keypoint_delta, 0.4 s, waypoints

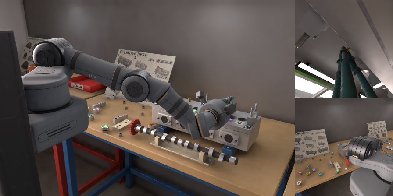R 341 380 995, 60 2 80, 1 100 -3, 17. Base. Camera 1359, 0 34 94, 100 0 0

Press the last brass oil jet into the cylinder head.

R497501502502518498502500497 B500500500
